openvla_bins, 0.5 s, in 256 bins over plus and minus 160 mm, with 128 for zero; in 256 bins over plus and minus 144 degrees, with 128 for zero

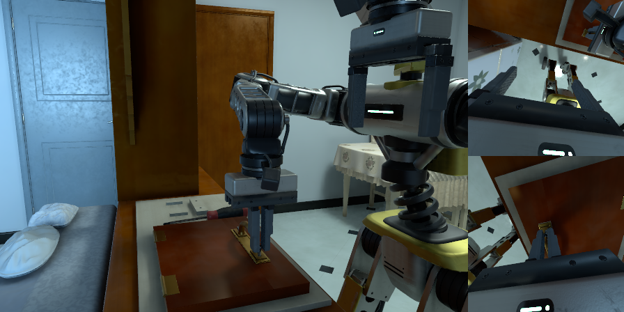R 44 147 546, 0 98 17, -95 5 -29, 8. L 194 -43 406, 0 98 18, -30 -17 94, 110. Base. Camera 298, 0 -98 -17

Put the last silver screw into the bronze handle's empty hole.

128 132 129 128 128 128 0 128 128 128 128 128 128 255 128 128 128
